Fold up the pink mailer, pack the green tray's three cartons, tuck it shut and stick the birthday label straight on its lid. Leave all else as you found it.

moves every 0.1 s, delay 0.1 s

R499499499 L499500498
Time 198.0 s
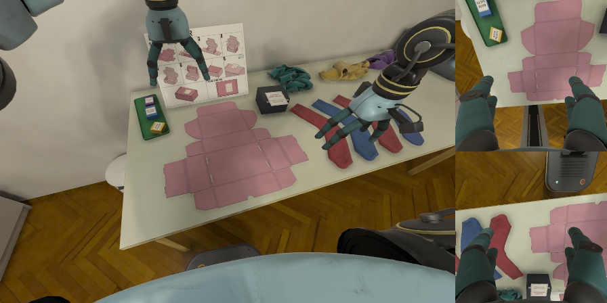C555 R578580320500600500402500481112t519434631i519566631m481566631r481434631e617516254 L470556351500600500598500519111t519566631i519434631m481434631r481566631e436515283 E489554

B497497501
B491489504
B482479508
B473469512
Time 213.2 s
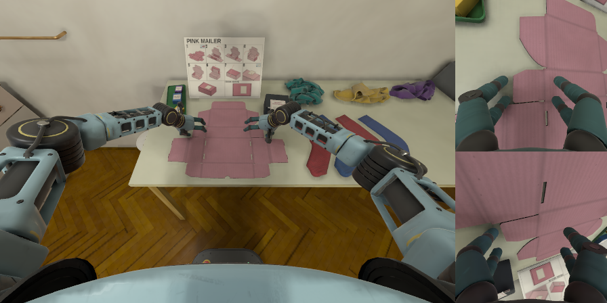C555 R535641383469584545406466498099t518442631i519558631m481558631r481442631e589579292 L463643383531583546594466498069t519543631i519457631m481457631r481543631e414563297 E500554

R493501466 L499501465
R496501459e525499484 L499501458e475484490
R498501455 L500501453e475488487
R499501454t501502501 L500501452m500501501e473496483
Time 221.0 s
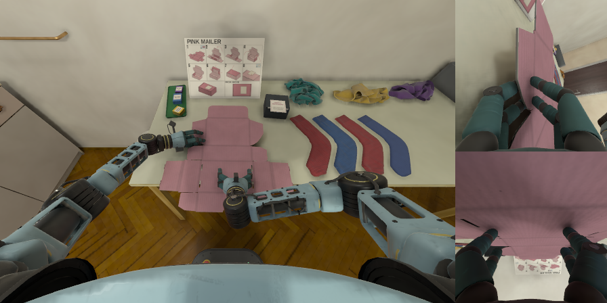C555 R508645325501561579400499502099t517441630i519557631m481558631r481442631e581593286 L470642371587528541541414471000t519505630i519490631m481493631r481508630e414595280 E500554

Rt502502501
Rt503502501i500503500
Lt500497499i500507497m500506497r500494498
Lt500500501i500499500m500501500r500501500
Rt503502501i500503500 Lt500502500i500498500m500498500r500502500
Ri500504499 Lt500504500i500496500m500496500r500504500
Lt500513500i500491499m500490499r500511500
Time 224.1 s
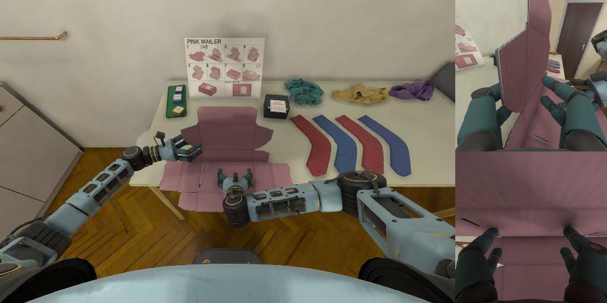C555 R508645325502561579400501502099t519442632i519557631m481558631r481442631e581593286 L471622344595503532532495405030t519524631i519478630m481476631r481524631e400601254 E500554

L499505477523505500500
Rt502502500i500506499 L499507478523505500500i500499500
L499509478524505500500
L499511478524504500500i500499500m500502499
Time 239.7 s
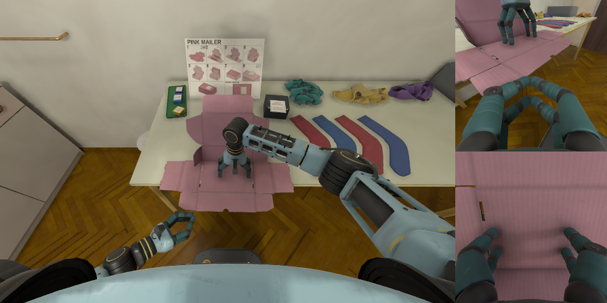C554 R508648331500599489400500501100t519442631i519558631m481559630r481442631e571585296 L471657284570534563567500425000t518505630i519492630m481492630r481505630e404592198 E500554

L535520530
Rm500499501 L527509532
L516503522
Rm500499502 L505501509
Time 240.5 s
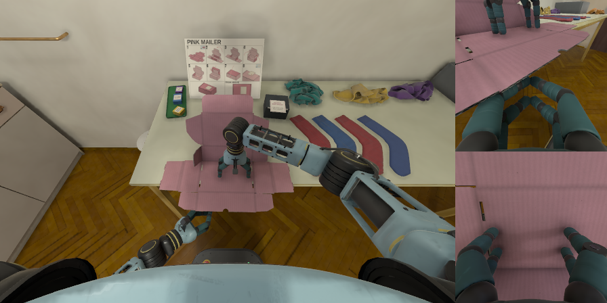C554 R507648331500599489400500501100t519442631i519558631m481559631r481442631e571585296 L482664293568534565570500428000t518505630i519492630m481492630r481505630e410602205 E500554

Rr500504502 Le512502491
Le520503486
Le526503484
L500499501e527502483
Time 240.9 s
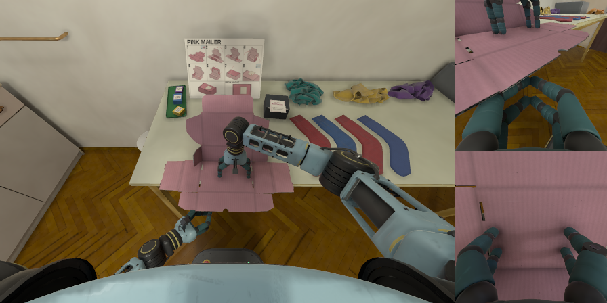C554 R507648331500599489400500501100t519442631i519558631m481558632r481442631e571585296 L482664293568534565569500428000t518505630i519492630m481492630r481505630e413602203 E500554

Rm500499500 L500486501499500501500e506495489
L500470502498500502500e480488497
Re498500500 L500459506497500503500e455483512
Rm500498500 L502454510497501503500e467486509
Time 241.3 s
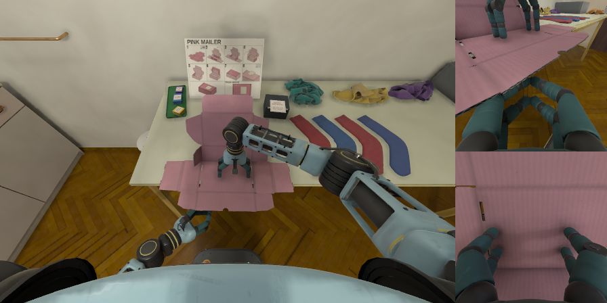C554 R507648331500599489400500501100t519442631i519558631m481558631r481442631e571585296 L481660293567536565569500428000t518505630i519492630m481492630r481505630e416601199 E500554

L503456517496501504500
Rm500499501 L502462524493500508500
Rr500506501 L500473528489499513500
L497482530485498517500i500503499
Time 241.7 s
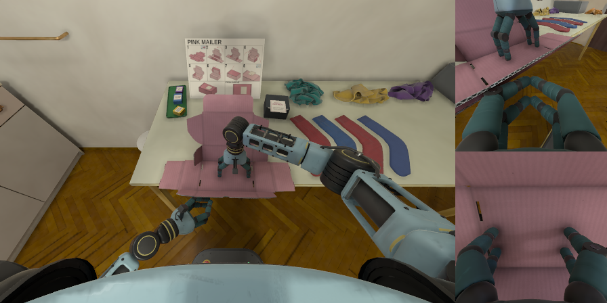C554 R508648331500599489400500502100t519442631i519558631m481558631r481441631e571585296 L483644298566543561568499427000t518505630i519492630m481492630r481505630e419601198 E500554

Rr500506501 L496489529483499518500
L497493529483499518500
L498497528483499518500i500501499
L499500527483499518500
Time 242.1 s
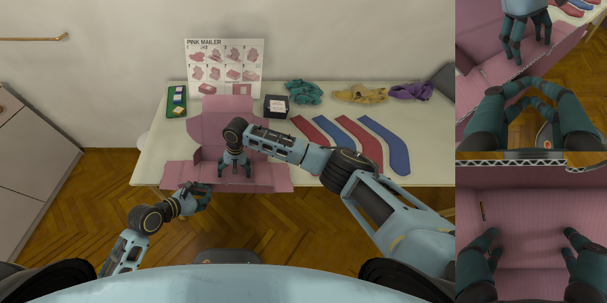C554 R507648331500599489400500502100t519442631i519558631m481559631r481443631e571585296 L481640307555566552569500427000t518506631i519494630m481492630r481505630e431611208 E500554

Rm500497502r500504502 L500503525482499518500
L500505523483500517500
L501505517487500512500t500498499
Rm500497502 Li500499500
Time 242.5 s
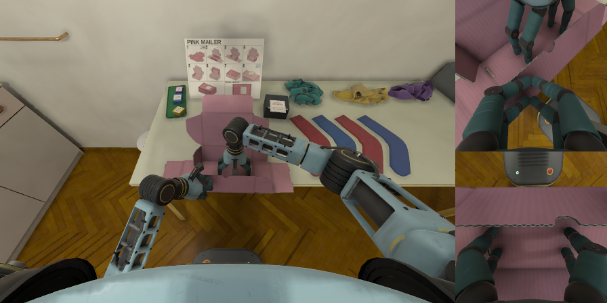C554 R507648331500599489400500502100t519442631i519558631m481559631r481442631e571585296 L481641314539584538570500428000t518506631i519494629m481492630r481505630e436618226 E500554

hold
Rm500496501
hold
Lt500498499m500502499
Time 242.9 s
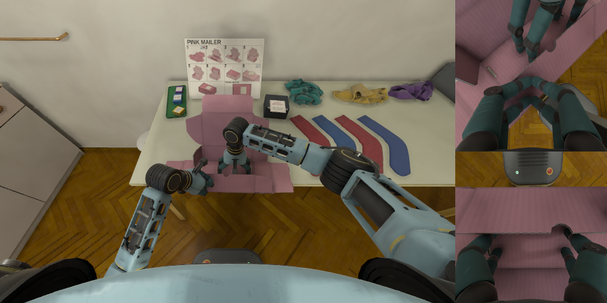C554 R507648331500599489400500502100t519442631i519558631m481559631r481442631e571585296 L481641316536586535570500428000t518507631i519494629m481493630r481506630e437618229 E500554

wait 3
Rm500496501 Lt500498499
hold
hold
Li500498500
hold
Lr500497498
Rm500495502 Lt500499499i500498501m500501499
hold
hold
L501502502
Lr500497499
hold
hold
Lt500498500
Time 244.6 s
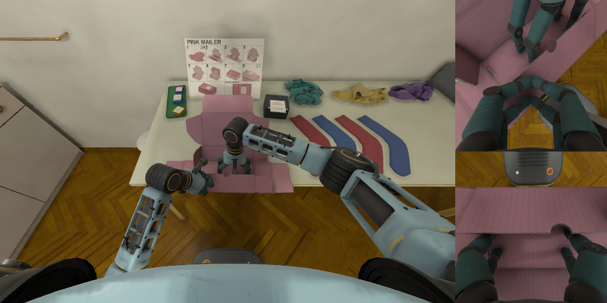C554 R507648331500599489400500502100t519442631i519558631m481558631r481442631e571585296 L481641316536586535570500428000t518507630i519494628m481493629r481506630e437618229 E500554

hold
hold
hold
Rm500494502
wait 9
Rr500505501
L500503501
L496502495504501495500r500496499
L491501488509501490500
L486500481513501486500
Rm500493502 L483500478515500484500m500503499
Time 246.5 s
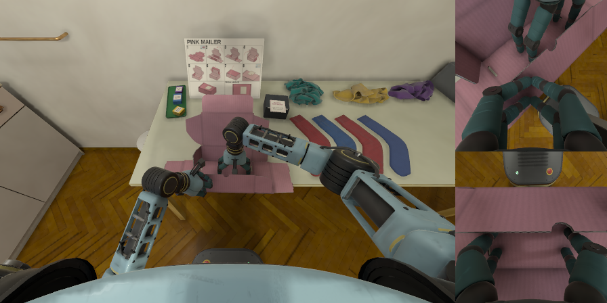C555 R507648331500599489400500502100t519442631i519558631m481559631r481442631e571585296 L479641314540583539569500428000t518507630i519493628m481492630r481505630e435617224 E500554

L478504477516500483500
L474509477516500483500
Rr500505502 L471512477515501483500i500501500
L469513479514501485500t500489494i500516492m500518491r500482490
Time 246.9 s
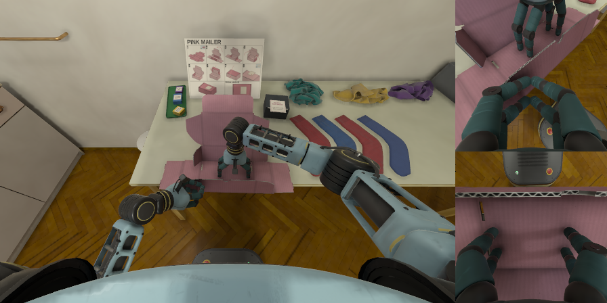C554 R507648331500599489400500502100t519442631i519558631m481558631r481442631e571585296 L473641307555566552569500428000t518506630i519492629m481492630r481505630e426608204 E500554

L470510485506503494500t500502501i500497502m500499501r500502501
L472507491498507504500
L476503496491510512500r500503501
L478502498489512515500t500500501i500499501m500500501
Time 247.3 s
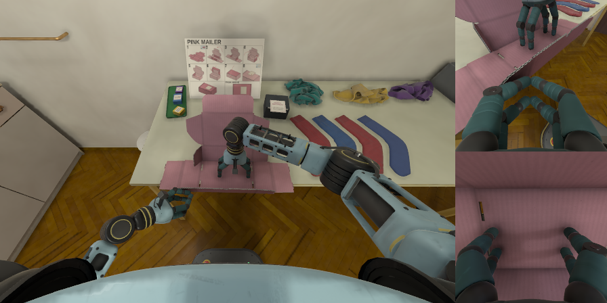C554 R507648331500599489400500502100t519442631i519558631m481558631r481441631e571585296 L464644301563555555566500425000t518507631i519492630m481491630r481506631e414599198 E500554

L478501499488512516500t500499500i500501500m500501500
L479501499488512516500t500502500i500498500m500500501r500502500
Rr500506503 L485500500491508512500t500489493i500517490m500518490r500482489
Lt500477485i500533477m500533476r500466475
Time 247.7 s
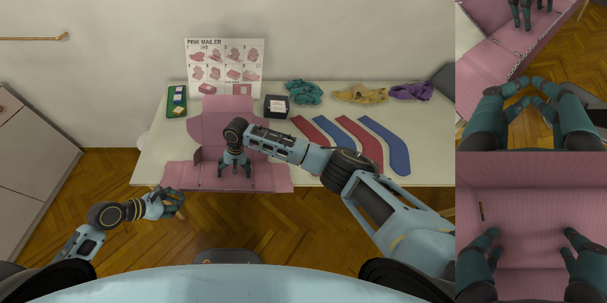C554 R507648331500599489400500502100t519442631i519558631m481558631r481441631e571585296 L456645299558572538555501416001t518507631i519490631m481491631r481507631e405598205 E500554

L498500501t500471478i500540464m500540462r500459462
Rr500507502 Lt500478484i500533474m500534471r500465471
Lt500484490i500525482m500526480r500473480
Lt500490494i500517489m500518487r500481487
Lt500496498i500508495m500509494r500490494
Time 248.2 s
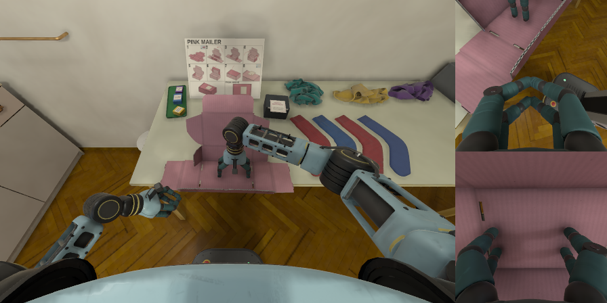C554 R507648331500599489400500502100t519442631i519558631m481558631r481441631e571585296 L454645299555577533552500414000t518505628i519494628m481494629r481504629e402598208 E500554

Rm500494502 L500501503t500503501i500498500m500499499r500500499
L500501513499501500500t500504501i500496501m500498500r500503500
L501500526499502500500m500498500
Rr500507501 L504500536500503500500t500498499i500504498m500505497r500495497
L507500540500503500500t500484491i500522486m500524485r500477485
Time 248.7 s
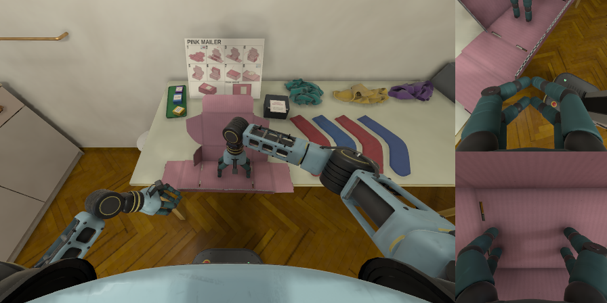C554 R507648331500599489400500502100t519442631i519558631m481558631r481442631e571585296 L454645304556577532550499414001t518508629i519491629m481491629r481507629e401601215 E500554

L511500537500507500500t500474482i500535471m500536470r500465469
L514499531500512500500i500533472m500535470r500466470
Rr500508502 L515498526500518500500t500482488i500525481m500527479r500473478
L516498521500521500500t500488494i500517489m500520487r500481487
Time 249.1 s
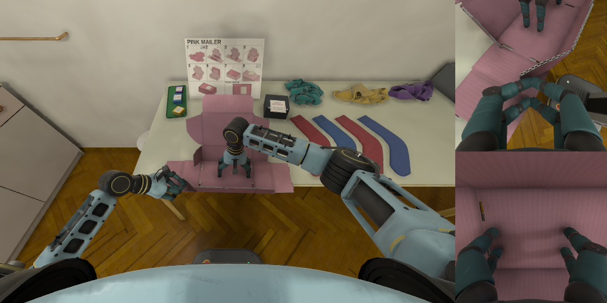C555 R507648331499599489400500502100t519442631i519558631m481558631r481442631e571585296 L457645315559577526542499409000t518505627i519496626m481494627r481503627e401605231 E500554

L518498517500522500500t500494497i500509495m500511493r500489493
L520499513500522500500t500501501i500499500m500502499r500498499
L522499508500522500500t500505502i500493503m500495502r500505502
Rm500494501 L524500504500523500500t500500501i500500501m500502500r500498500
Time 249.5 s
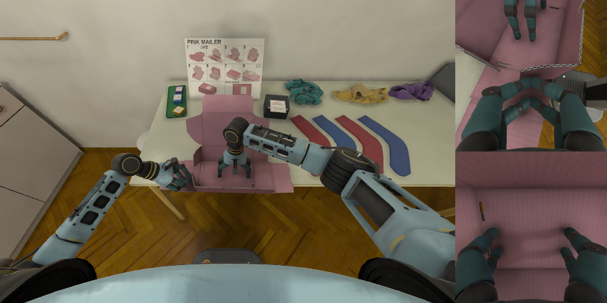C555 R507648331500599489400500502100t519442631i519558631m481558631r481442631e571585296 L463644320563577510517499401000t518506628i519494627m481492628r481505627e403606245 E500554

L528501498500521500500t500488494i500518490m500520489r500481489
L530502494500519500500t500476484i500534474m500535473r500466473
Rm500494502 L523502494500513500500t500474481i500536469m500538467r500463467
L514501496t500475482i500535470m500537468
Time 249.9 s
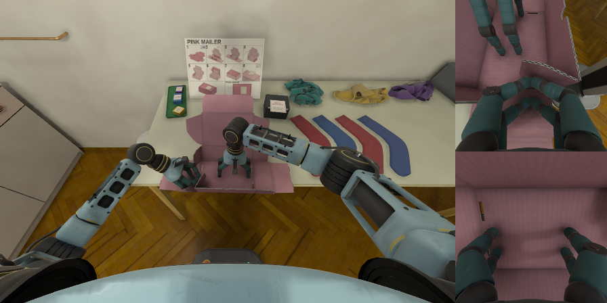C555 R507648331500599489400500502100t519442631i519558631m481558630r481441631e571585296 L472645319564577495493500400000t518504627i519495627m481494628r481503627e407607253 E500554

L505501499i500535470m500537468r500464468
Rr500508503 Lt501477485i500533473m500535471r500466471
Lt501482489i500527481m500529479r500472479
Lt500488493i500519488m500521486r500480486
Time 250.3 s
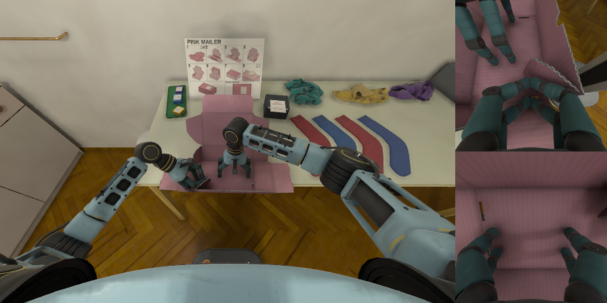C555 R507648331500599489400500502100t519442631i519558631m481558631r481442631e571585296 L474645318564577493489500401000t518504627i519495627m481494628r481503627e408607253 E500554

Rr500509503 Lt500494497i500511494m500513493r500488493
Lt500500501i500501499m500504498r500497498
Lt500505503i500495503m500497502r500504502
Lt500505502i500495502m500497501
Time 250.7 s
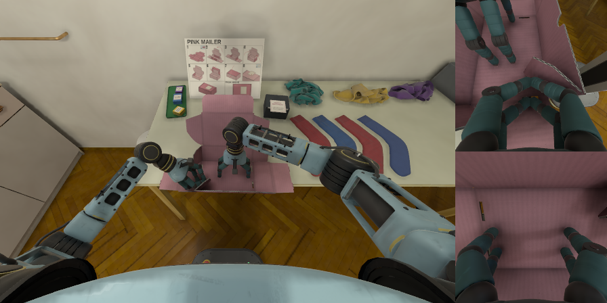C555 R507648331500599489400500502100t519442631i519558631m481558631r481442631e571585296 L474645318564576493489500401000t519506628i519493627m481493628r481505628e408607253 E500554

Rr500509502
Rm500494503 Lt500491495i500514493m500515492r500486492
Lt500479487i500531479m500531478r500469477
Lt500472480i500538467m500538466r500463465
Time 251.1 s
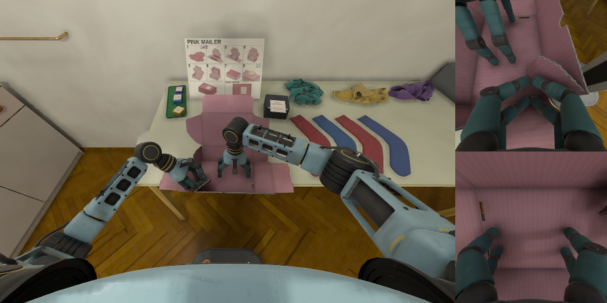C555 R507648331500599489400500502100t519442631i519558631m481558631r481442631e571585296 L474645318564576493489500401000t519506628i519494627m481493628r481505628e408607253 E500554

Lt500479486i500530476m500531475r500469474
Rm500493502 Lt500486491i500522484m500523483r500477482
Lt500492496i500514492m500515491r500485490
L499501501500499501500t500498499i500505497m500506496r500493496
L489500505500493501500t500504502i500496502m500497501r500503501
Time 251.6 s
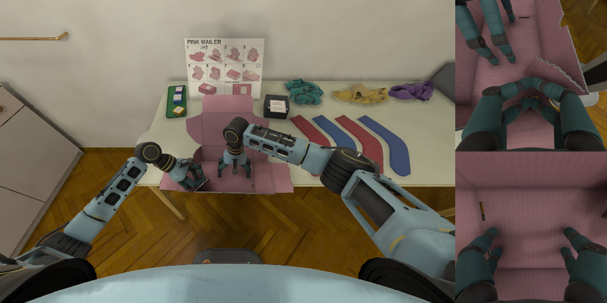C555 R507648331500599489400500502100t519442631i519558631m481558632r481442631e571585296 L474645318564577493489500401000t519505627i519494627m481493627r481504627e408607253 E500554

Rm500493501 L476499510500485500500t500506503i500494503m500495502r500505502
L468499508500479500500t500505502i500495502
Rr500509502 L467499502500477500500t500498499i500503498m500504498r500496498
L468500494501477499500t500483491i500523486m500524486r500476485
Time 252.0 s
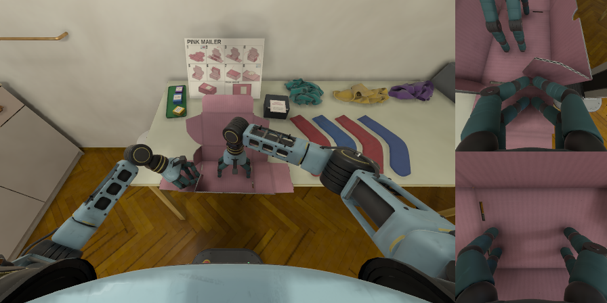C555 R507648331500599489400500502100t519442631i519558631m481558631r481441631e571585296 L465644321564577506510500400003t519510629i519490629m481490629r481508628e403606246 E500554

L468500488502478497500t500472482i500537470m500537470r500463469e487494452
L465500481505480493500
L461499474507483489500t500483489i500525481m500527480r500473479
L458499469510485486500t500489493i500517489m500519487r500481487
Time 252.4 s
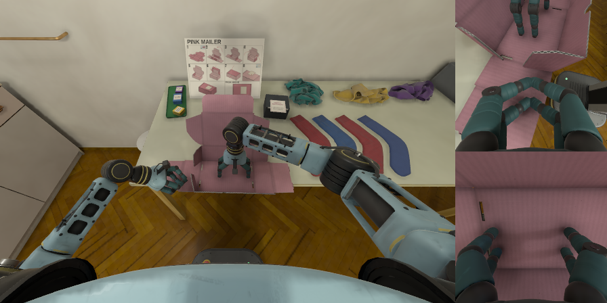C555 R507648331500599489400500502100t519442631i519558631m481558631r481442631e571585296 L455644317565573523531502405000t519505627i519495626m481494627r481503626e400604234 E500554

L457499467511485485500t500495497i500509495m500511494r500489494
L460504470512486485500t500501501i500499500m500502499r500498499
L465512475513488486500t500505503i500493503m500495502r500505502
Rr500510502 L473523483516491486500t500505502r500505502
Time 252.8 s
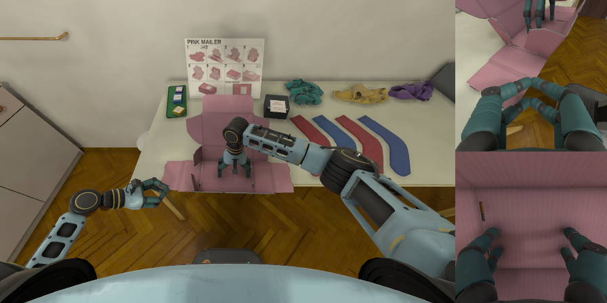C554 R507648331500599489400500502100t519442631i519558631m481558631r481442631e571585296 L440644305571554545549507413000t519507628i519493627m481492628r481505627e405599207 E500554

L481533490518493487500t500500499i500501500m500502499r500499499
L486539494519494487500t500485491i500521487m500522486r500479486
L490540498518495487500t500473482i500536471m500536470r500464470
L496532510514496490500t500475482i500534470m500535469r500465468
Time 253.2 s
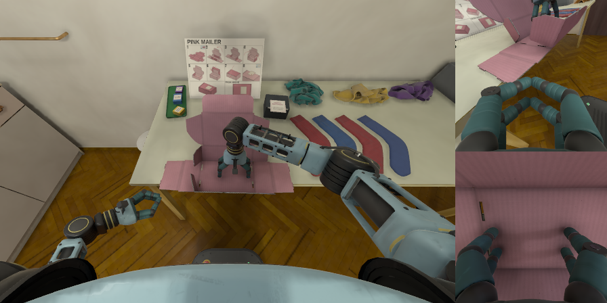C554 R507648331500599489400500502100t519442631i519558631m481558631r481442631e571585296 L433655302574531559557517420000t519505626i519495626m481494626r481504626e417606205 E500554

L502523523509498494500t500481488i500527478m500529477r500471476
Rm500493503 L506512530505499498500t500487492i500520486m500522485r500479484
L506503529t500493497i500512493m500514492r500487492
L504490521500501501500t500499500i500503498m500505497r500495497
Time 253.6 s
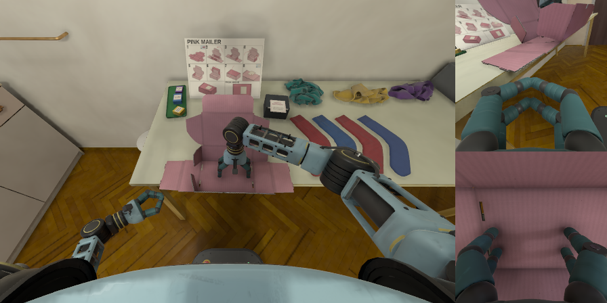C555 R507648331500599489400500502100t519442631i519558631m481559631r481442631e571585296 L434661310575521563560521423000t519505626i519495626m481494626r481504626e420611215 E500554

L502477513499503502500t500506503i500494503m500496502r500504502
Rm500492502r500510503 L503466508499509503500t500506503i500492503m500495503r500505503
L505459507500515504500
L509457508500520505500t500491496i500512494m500513494r500487493
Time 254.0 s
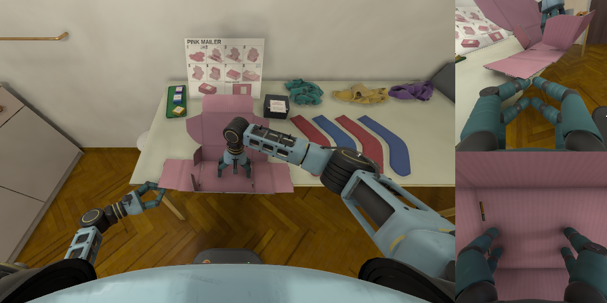C554 R508648331500599489400500502100t519442631i519558631m481558631r481442631e571585296 L435651313579524557553521418005t519511630i519489628m481492628r481508628e415610216 E500554

L513457511500522507500t500477486i500530479m500528479r500469477
L517461510499523508500t500471480i500538468m500537467r500462466
L520462509499523509500i500533472m500536469r500464468
L526464510499522509500t500475483i500533473m500536470r500464469
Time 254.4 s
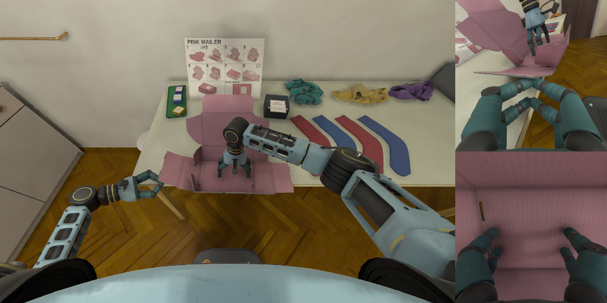C554 R507648331500599489400500502100t519442631i519558631m481558631r481442631e571585296 L440637316588532535528525407000t518505627i519496625m481494627r481503626e405606223 E500554

L533465510499521510500i500533474r500464469
L540467510500519510500t500474483i500534474m500537470r500463469
L545470509500517511500
L551476507500514510500t500473483i500534473m500538469r500463468
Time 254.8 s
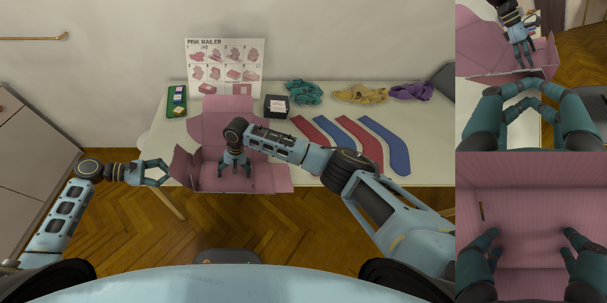C555 R507648331500599489400500502100t519442631i519558631m481558631r481441631e572585296 L451627318590541516505526404000t518505627i519496626m481494628r481503627e400604232 E500554

L552481506500510509500i500535472m500538468r500462467
Rm500493501 L539488504500506506500t500475483i500533473m500536470r500464469
L522494503t500480488i500526481m500530478r500471477
Lt500486492i500519488m500523486r500478485
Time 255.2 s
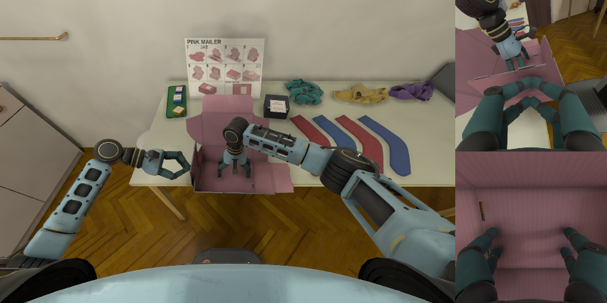C555 R507648331500599489400500502100t519442631i519558631m481558631r481441631e571585296 L466621320586550505491525404000t518505628i519496627m481494628r481503628e400604244 E500554

Rr500511503 Lt500492496i500510494m500514492r500486492
Lt500498499i500501499m500505497r500496497
Lt500503501i500494502m500498500r500503500
Rm500493502r500512502 Lm500498501
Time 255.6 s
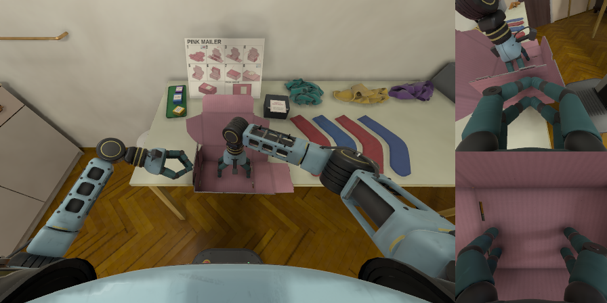C555 R507648331500599489400500502100t519442631i519558631m481558630r481441631e571585296 L467621320586550505491526404000t518506629i519493628m481492629r481505629e401604244 E500554

Lr500502500
Rm500493503 Lt500497499i500505498m500505497r500495497
Rm500492503 Lt501486493i500521488m500521487r500479487
Lm500522488r500478488
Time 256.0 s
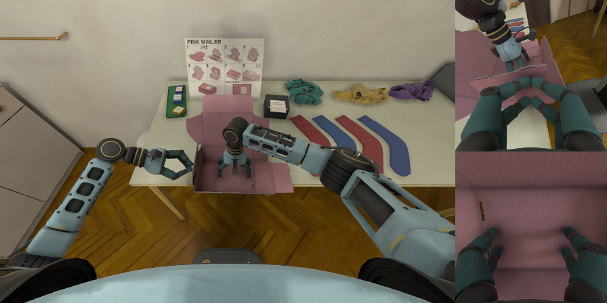C555 R507648331500599489400500502100t519442631i519558631m481559631r481442631e571585296 L467621320586550505491526404000t518506628i519494627m481493628r481505627e400604244 E500554

Lt500485493i500521488m500522487r500478487
Lt500483490i500525484m500527483r500474483
Rr500511503 Lt500480488i500529481m500531479r500470479
Lt500476484i500534474m500536472r500465472
Lt500473481i500536469m500539467r500463467
Lt500475482i500535470m500537468r500464468
Lt500480487i500528479m500531476r500471477
Lt500486491i500521486m500524484r500478484
Lt500492496i500512493m500515491r500486491
Rm500491503 Lt500499499i500503498m500506497r500495497
Lt500504502i500495502m500498501r500503501
Lm500498501r500503501
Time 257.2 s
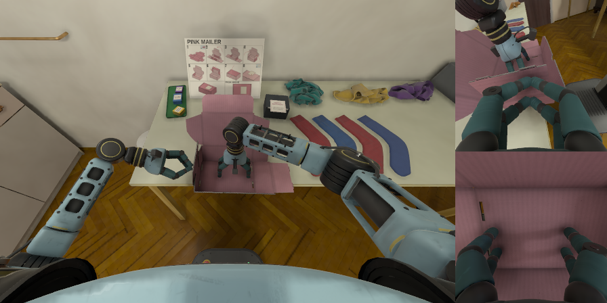C555 R507648331500599489400500502100t519442631i519558631m481558631r481442631e571585296 L467621320586550505491526404000t518506629i519494628m481493629r481504628e401604244 E500554

Rm500491502r500512503 Lt500503501i500496501m500498500
Lt500492496i500512494m500512493r500488493
Lt500480488i500529480m500529479r500472479
Lt500478487i500530479m500531478r500470477
